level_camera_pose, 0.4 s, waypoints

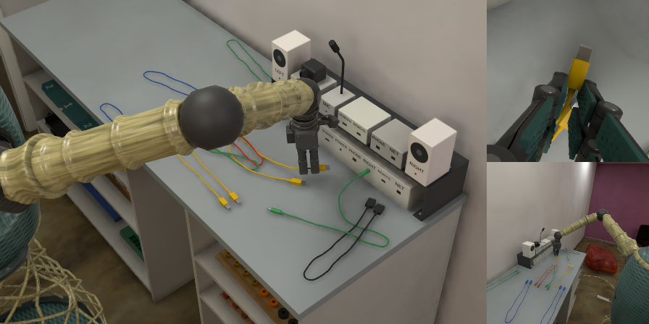R 113 1295 1360, 8 100 1, -2 1 -100, 13. Base. Camera 2202, -3 68 73, 100 4 0
R528824590508600501498501400013 B500500500

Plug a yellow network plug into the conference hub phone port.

R541821583508599506550501413000
